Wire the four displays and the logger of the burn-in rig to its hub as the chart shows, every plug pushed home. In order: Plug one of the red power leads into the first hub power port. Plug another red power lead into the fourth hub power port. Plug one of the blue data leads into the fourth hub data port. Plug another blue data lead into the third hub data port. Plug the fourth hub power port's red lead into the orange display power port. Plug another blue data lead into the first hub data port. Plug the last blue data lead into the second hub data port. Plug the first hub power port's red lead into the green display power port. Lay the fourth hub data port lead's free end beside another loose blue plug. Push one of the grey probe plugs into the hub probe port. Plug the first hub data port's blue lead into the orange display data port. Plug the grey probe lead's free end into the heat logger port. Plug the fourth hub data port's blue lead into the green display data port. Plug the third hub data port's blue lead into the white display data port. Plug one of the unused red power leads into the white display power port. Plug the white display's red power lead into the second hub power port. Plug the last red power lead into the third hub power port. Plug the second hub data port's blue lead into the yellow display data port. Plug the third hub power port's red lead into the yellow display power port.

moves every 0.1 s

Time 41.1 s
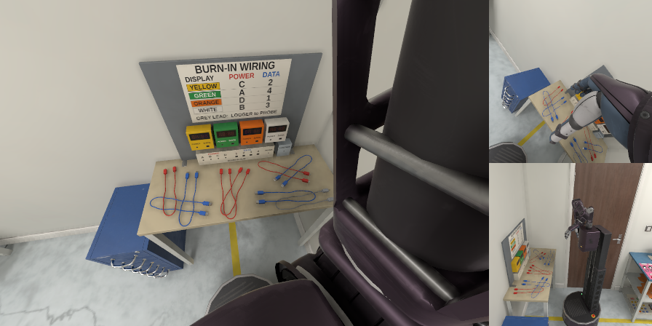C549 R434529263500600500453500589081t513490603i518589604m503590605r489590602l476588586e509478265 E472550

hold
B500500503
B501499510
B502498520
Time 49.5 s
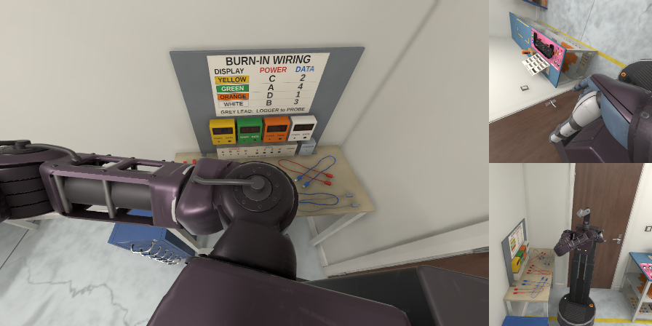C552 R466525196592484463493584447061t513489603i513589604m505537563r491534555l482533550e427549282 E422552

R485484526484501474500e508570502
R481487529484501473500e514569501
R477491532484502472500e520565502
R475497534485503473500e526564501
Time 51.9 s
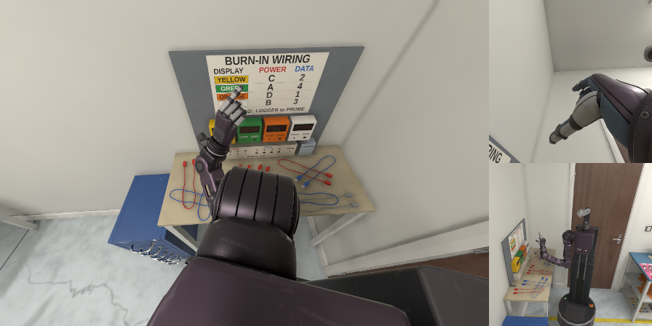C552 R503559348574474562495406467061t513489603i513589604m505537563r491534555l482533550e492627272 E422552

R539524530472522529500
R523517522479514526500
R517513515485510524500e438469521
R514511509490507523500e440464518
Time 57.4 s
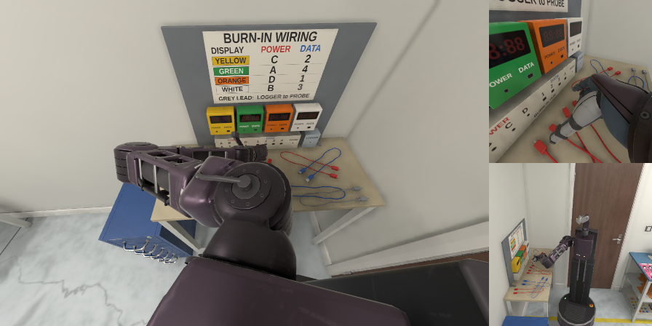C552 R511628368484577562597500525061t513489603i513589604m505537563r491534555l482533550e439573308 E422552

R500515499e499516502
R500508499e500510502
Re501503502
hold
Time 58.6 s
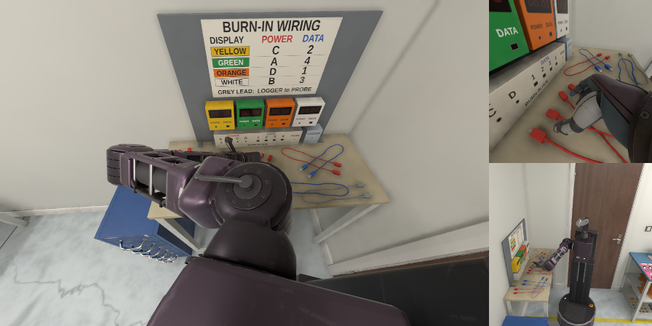C552 R507638367497577564600500505037t513505605i513572605m505537563r491534555l482533550e437571305 E422552

R497509498t500513500i500488500
Rt500511500i500495500
Ri500495500
R500499499t500502500
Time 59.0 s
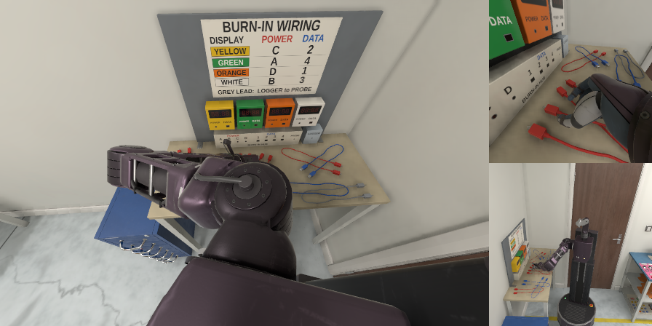C552 R506640367499577564600500501018t513519605i513562605m505536562r491534555l482533550e437572305 E422552

Rt500502499i500496499
R500500501t500500499i500499500
R500503506500501500500t501511498i501490498m500500499r500500499l501500499
R500507511t501519495i502482495m500500497r500500497l501500498
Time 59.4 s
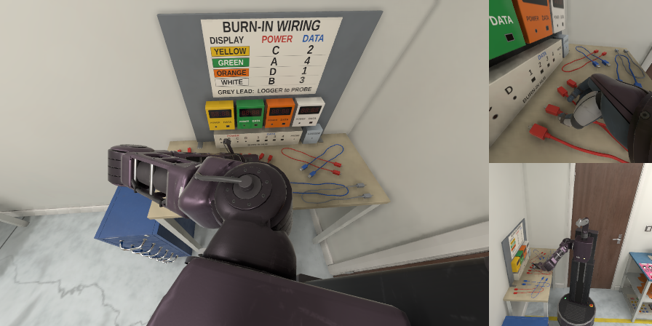C552 R506641368500577564600500501013t513522604i513557605m505536562r491534555l482533550e438572306 E422552

R500511514t502524492i503477492
R500512513499500501500t499491502i498509502m500500501r500500501l500500501
R500511509i498515504l500500501
R500509505
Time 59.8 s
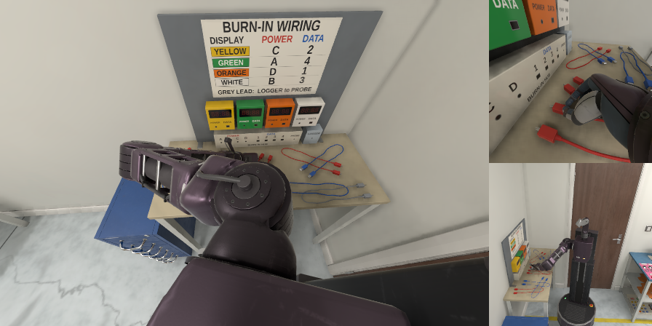C552 R506645373499577563600500500003t513529603i513552604m505536562r491534555l482533550e440574311 E422552

R500509504t499489502i499507501
Rt500497500
hold
Ri500502501
R500500499t499498501
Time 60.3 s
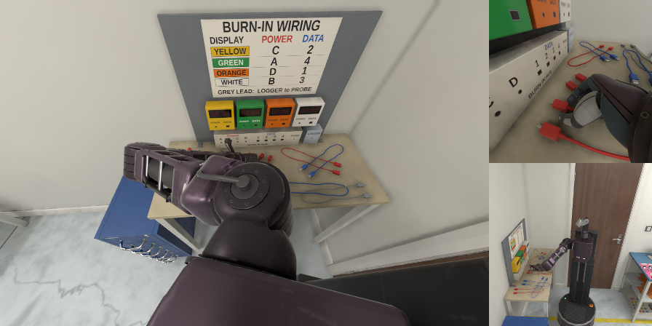C552 R506647374499577564600500500014t513520604i513557605m505536562r491534555l482533550e441575311 E422552

R500500502501501500500
R500500505t498498501i499503501
Rt498499500i499502500
hold
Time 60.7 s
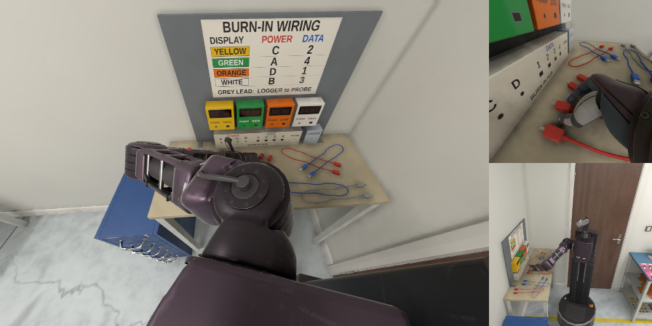C552 R506647376500577564600500499016t513519605i513560606m505536562r491534555l482533550e442575312 E422552

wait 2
Rt499505500i500495500
R500500500t500506500
Ri500494500
Rt500506500i501493500
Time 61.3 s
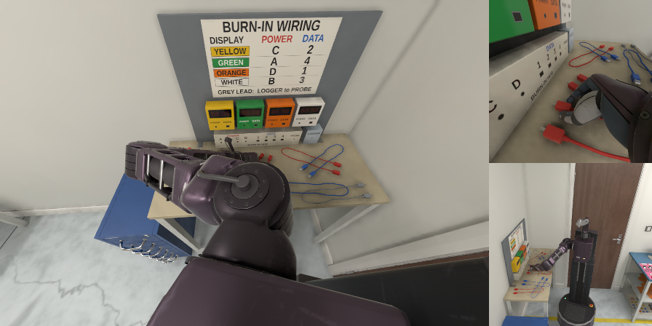C552 R506647376500577564600500499009t513524605i513556606m505536562r491534555l482533550e442575312 E422552

R499500499t499505500i500493500
R499498499t500505500i501493500
R499491499t499502499i500496499
R497483499t501510497i502489496m500500499r500500499l500500499
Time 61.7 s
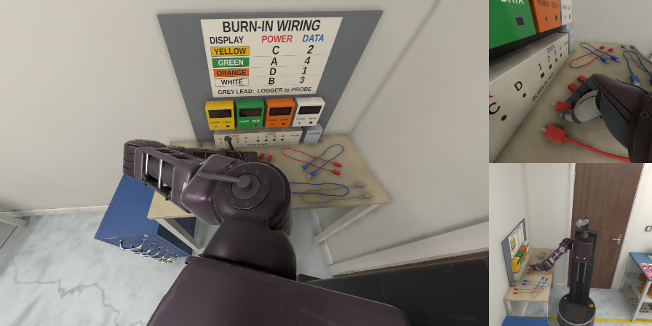C552 R506645376500577564600500500005t513526605i513551606m505536562r491534555l482533550e441574311 E422552

R485478500500499500500t501514495i502486494m500500497r500500497l501500498
R472478501t501512496i501489496
R460481502500498500500t501512496m500500497l501500498
R454485502500497500500i502489497m500500497r500500498l501500498
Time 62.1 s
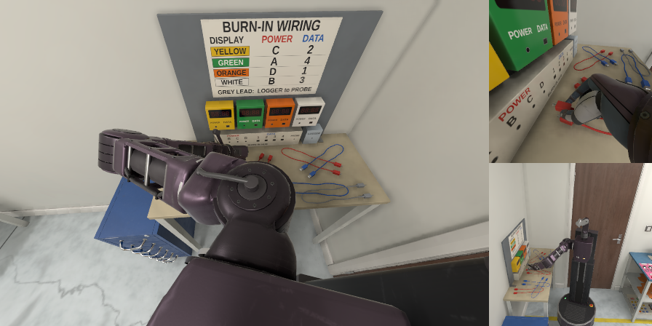C552 R493637376498577564600501502004t513527604i513551606m505537559r492534552l483533547e437564309 E422552

R451489503500497500500r500500498
R451492504501497500500i502488496m500500497r500500498l500500498
R460499506501497500500
R472506507m500500498r500500498l500500498
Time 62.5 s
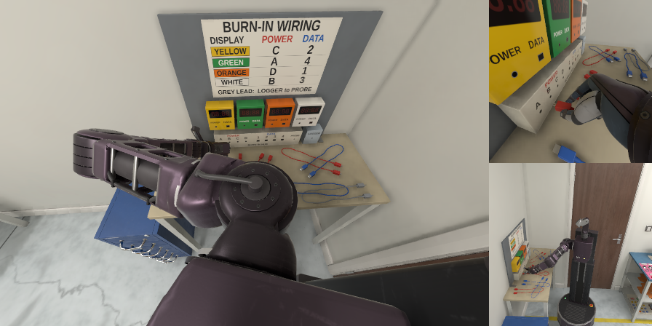C552 R475635379496577564600500506004t513527604i513551606m505537556r492534550l482533545e433558303 E422552

R486511508500499500500m500500498r500500498l500501498
R496512508
R500508504
Rt502512497m500501498r500501499l500501499
